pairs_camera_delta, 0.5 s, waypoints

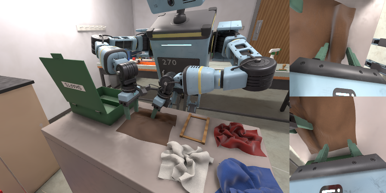R -60 80 637, 6 89 45, -48 42 -77, 60. L 60 90 722, -25 78 57, 49 -41 77, 57. Base. Camera 420, -5 -90 -44

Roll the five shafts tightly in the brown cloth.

R: position x=+2 y=-18 z=+25 rotation rx=-0.9 ry=-0.2 rz=+0.6 grip=+4 | L: position x=-4 y=+0 z=-8 rotation rx=-0.1 ry=+0.0 rz=+0.0
